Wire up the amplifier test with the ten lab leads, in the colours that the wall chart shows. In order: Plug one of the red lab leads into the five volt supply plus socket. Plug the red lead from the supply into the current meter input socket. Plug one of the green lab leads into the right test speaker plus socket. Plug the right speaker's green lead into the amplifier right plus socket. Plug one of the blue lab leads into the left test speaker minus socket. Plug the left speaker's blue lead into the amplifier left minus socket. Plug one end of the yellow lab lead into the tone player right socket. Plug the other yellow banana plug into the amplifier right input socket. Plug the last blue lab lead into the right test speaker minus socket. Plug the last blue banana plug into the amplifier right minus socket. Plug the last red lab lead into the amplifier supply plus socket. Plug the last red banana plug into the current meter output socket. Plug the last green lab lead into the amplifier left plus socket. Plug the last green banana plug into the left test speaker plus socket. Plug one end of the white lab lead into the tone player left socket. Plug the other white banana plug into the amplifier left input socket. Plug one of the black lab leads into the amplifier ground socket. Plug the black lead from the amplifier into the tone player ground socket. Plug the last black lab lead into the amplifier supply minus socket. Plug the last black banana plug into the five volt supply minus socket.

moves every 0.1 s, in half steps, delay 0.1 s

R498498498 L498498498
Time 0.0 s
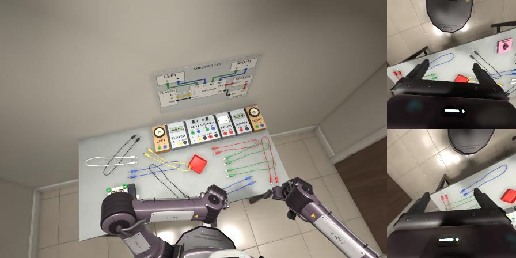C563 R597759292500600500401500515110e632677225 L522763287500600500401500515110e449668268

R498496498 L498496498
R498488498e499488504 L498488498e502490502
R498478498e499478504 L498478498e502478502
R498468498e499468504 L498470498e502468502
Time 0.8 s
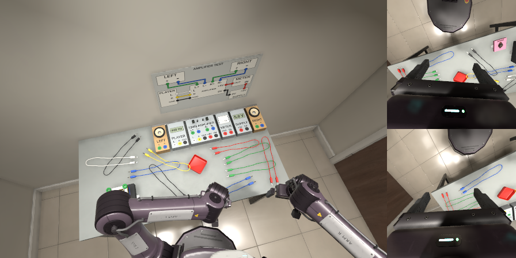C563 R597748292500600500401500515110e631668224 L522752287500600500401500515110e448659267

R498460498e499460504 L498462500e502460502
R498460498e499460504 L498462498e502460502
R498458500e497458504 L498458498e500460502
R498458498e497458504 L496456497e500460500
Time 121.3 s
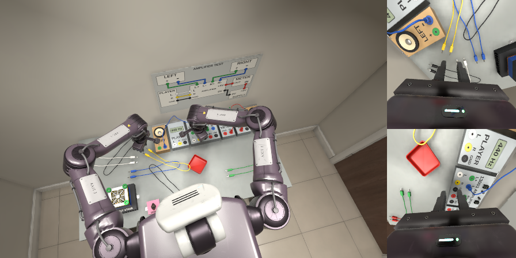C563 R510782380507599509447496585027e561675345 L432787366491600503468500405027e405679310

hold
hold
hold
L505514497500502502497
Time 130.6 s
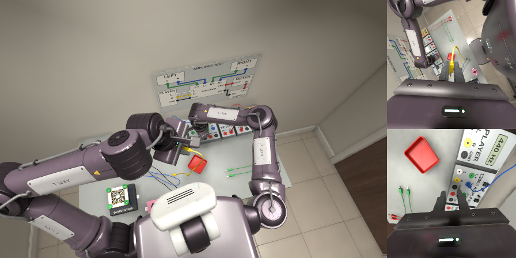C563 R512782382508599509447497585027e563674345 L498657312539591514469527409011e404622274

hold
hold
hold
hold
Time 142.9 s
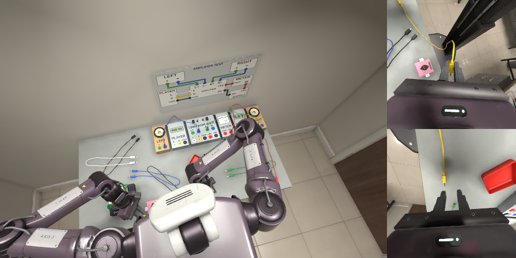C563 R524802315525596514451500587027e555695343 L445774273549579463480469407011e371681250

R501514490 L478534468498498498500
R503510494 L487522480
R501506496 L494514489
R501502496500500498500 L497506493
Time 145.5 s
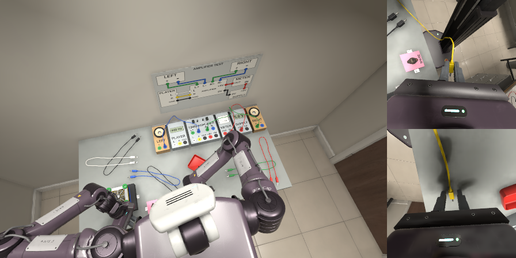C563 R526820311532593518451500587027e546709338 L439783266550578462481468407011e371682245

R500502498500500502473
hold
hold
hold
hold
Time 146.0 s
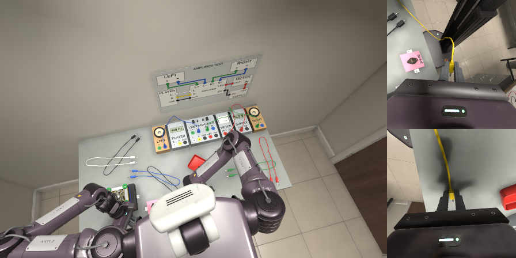C563 R526820310531593518450500587011e546709338 L439783266550578462481468407011e371682245

hold
R502498500500500500500 L503498505
R504492503 L506496511498496502500
R505482507500502500500 L511494524497490504500
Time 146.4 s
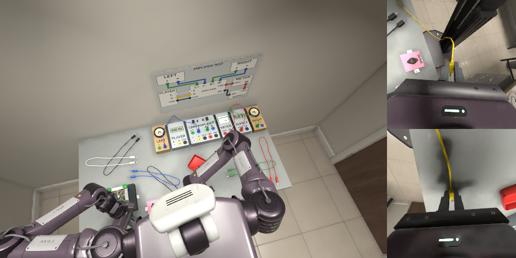C563 R526820311531593518450500587011e546709338 L439783266550578462481468407011e371682245

R506472511502504502500 L515492537503482505500
R509462520505516505500 L518488555511474506500
R512450528509534509500 L523486572517466507500
R516442541512546516500 L529482589521460505500
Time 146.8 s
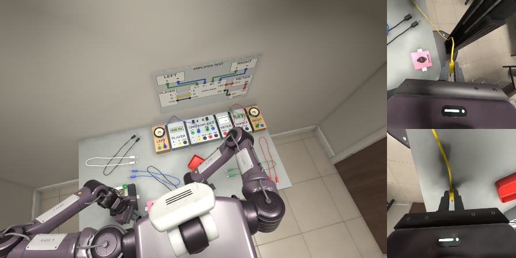C563 R527815313531593518453498588011e549704340 L441782273552579468491468406011e371682245

R520436554513556520500 L531478602524456504500
R521432564518560525500 L530474610524454502500
R521434574524558530500 L530472610524454500500
R523436578529554535500 L528472607527454496500
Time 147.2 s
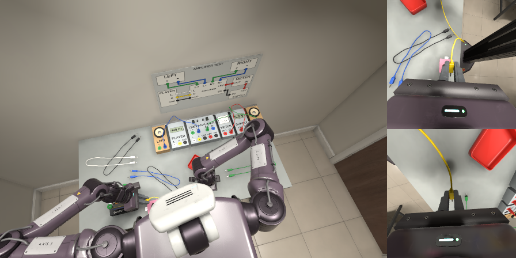C563 R531800325523596517496483599011e568692343 L448777297554584502526486405011e371682243

R522438580531552537500 L525470603527454494500
R522440582531548537500 L524470599527456492500
R522442582529544537500 L520470596527458492500
R520444582529542539500 L519472592528458490500
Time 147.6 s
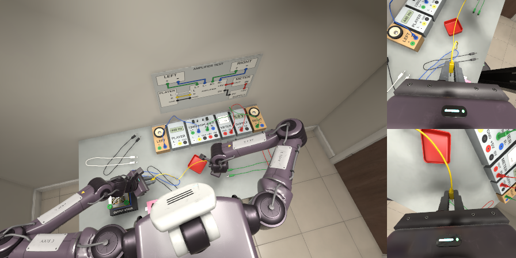C563 R536786343507594533541467585011e594682335 L454771320551578537557501418011e371683247

R520446582529538539500e590486425 L517470590528458488500
R519448578528534541500e582496415 L514468585528458486500
R517448575528532543500e572510410 L512468583531460484500
R519448574528528543500 L512468581533462485500
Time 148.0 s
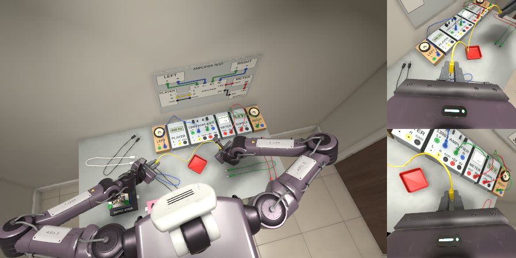C563 R540775362493585552573469561011e614679317 L457765340541563566580509441011e372687255

R520448572528524543500 L510468578533464485500e525548573
R516446571528520545500 L509468576533464483500
R512446569526512544500 L509468574533466483500
R511450562527504538500 L508470568533468483500
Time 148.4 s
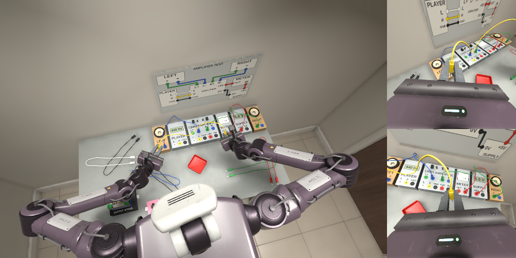C563 R544764376482570569590483541011e624681301 L460758356529543586593508465011e377698269

R509454550530494529500 L505470559531472484500
R507460537528490518500 L503476547526478490500
R504468527522490513500 L503482533521484495500
R502478516515494508500 L501488518514490498500
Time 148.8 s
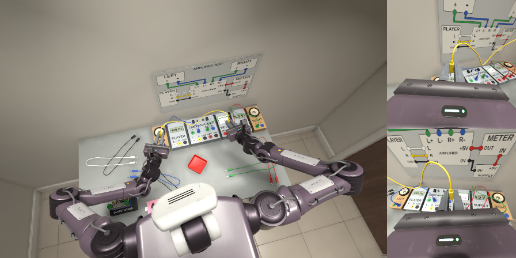C563 R547754389467548581592499539011e626682296 L462752371512520597599501488011e388711281

R499488506509496505500 L501492508
R496492501506498503500 L500496502
hold
hold
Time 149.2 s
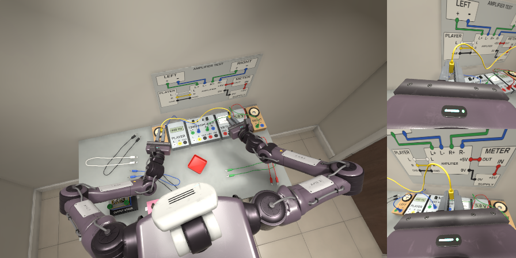C563 R548750393461537584591500543011e626682296 L462750375506511599600500494011e391714284

hold
hold
hold
R497498495 L497498495
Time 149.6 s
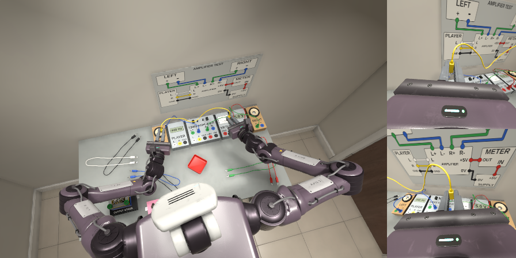C563 R548750393461537584591500542011e626682296 L462750376506511599600500494011e391714284

R495498495 L495500495
hold
R496498497
L498498498
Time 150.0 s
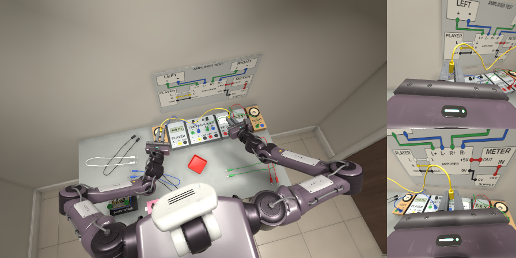C563 R547750393460537584590500543011e626682296 L462750375506511599600500494011e391714284

hold
R498498500 L498498502
R494498511 L495504518
R488498526 L494512542e509492520
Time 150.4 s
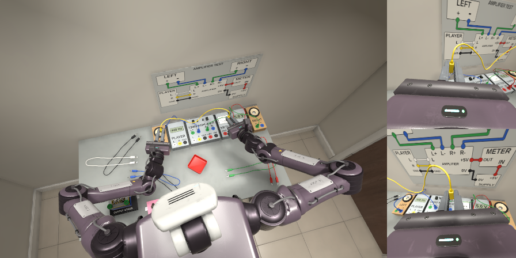C563 R547750393460537584590500543011e626682297 L461750376506511599600500494011e391714284

R483500548 L492520568
R476502567 L491528590
R467506584 L492536608
R459512595 L500544605
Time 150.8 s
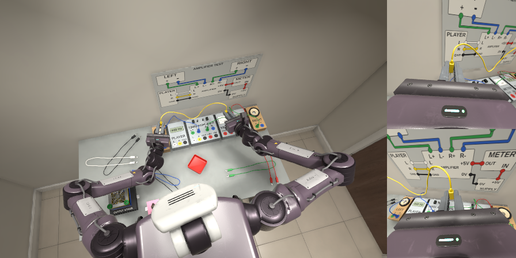C563 R543751404460537584590500543011e622683306 L460754390506511599600500494011e395714289

R453530596 L520552570
R452544578 L542556518
R463550531 L557550454e544534507
R478554483 L563542404e529534492
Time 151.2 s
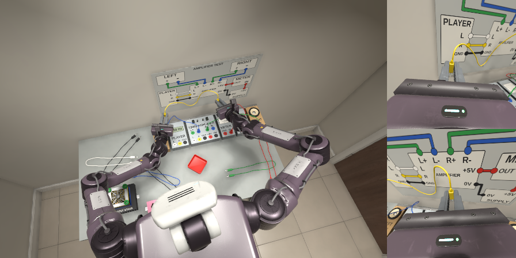C563 R534757425460537584590500543011e608687323 L465766407506511599600500494011e408720296

R490554446 L562542386
R495554426 L554552395
R499554415500502500500 L544566422
R501550411 L529576452
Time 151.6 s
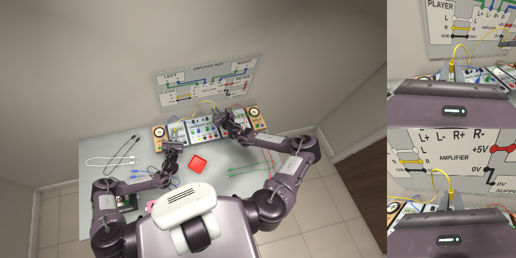C563 R531770416461537584591500542011e605694324 L478776385506512599600500493011e414728292

R502540421 L516574486
R501528439 L505562509
R500516458 L498544516
R500506474 L494526513
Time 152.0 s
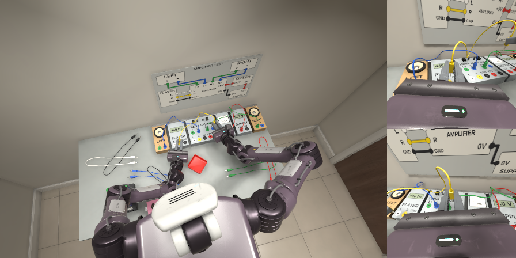C563 R531778401461537584591500542011e607698320 L482791380506511599600500494011e425737288

R498502484 L497514508
R497500491e503508494 L497506504
R499500496
hold
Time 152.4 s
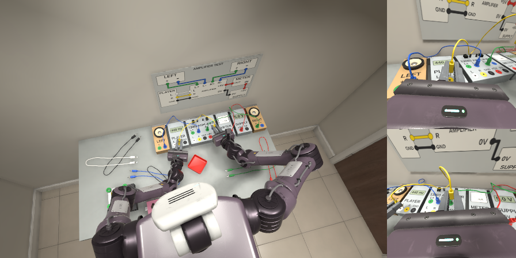C563 R531780396461537584591500542011e608700319 L482797383506511599600500494011e429738288

hold
hold
hold
L498506498
L496512497
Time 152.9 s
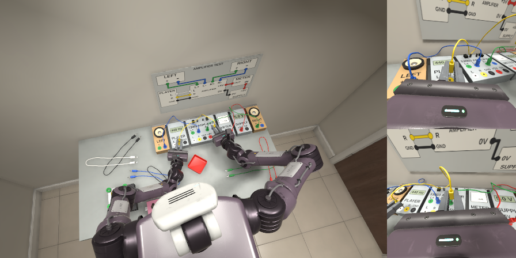C563 R531780396461537584591500542011e608700319 L482797383506511599600500494011e429738288

L498512498
L498510498
L499510496
L499508496
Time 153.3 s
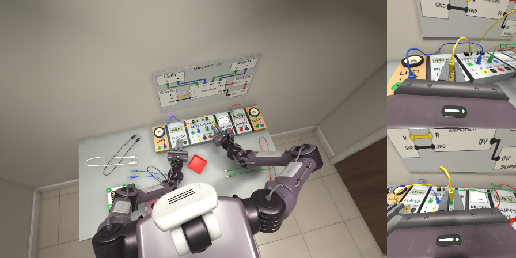C563 R531780396461537584591500542011e608700319 L482800383506511599600500494011e431740287

L498508498
L498508498
L498506498
hold
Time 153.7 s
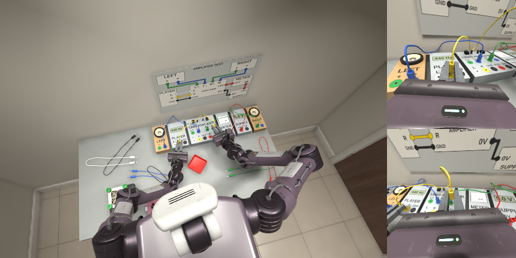C563 R531780396461537584591500542011e608700319 L482802383506511599600500493011e433740286

hold
L498512498
L498522498
L498526498
